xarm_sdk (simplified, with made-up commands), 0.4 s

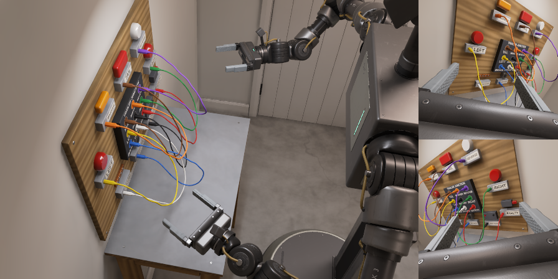R 538 -323 1177, 90 44 7, 44 -89 -7, 110. L 541 300 1193, 87 -49 4, -49 -87 3, 104. Base. Camera 371 859 2198, 11 -62 -78, -98 -19 1
right.set_servo_cartesian([538.4, -322.8, 1177.1, -48.0, -84.3, -105.7])
right.set_gripper_position(850)
left.set_servo_cartesian([540.6, 299.7, 1192.8, 37.4, -87.3, 113.0])
left.set_gripper_position(805)
base.move(0.0, 0.0, 0.0)

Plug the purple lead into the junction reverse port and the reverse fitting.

right.set_servo_cartesian([537.6, -346.0, 1174.0, -1.4, -84.9, -152.2])
left.set_servo_cartesian([534.3, 319.4, 1173.9, -1.4, -85.0, 155.7])
left.set_gripper_position(847)
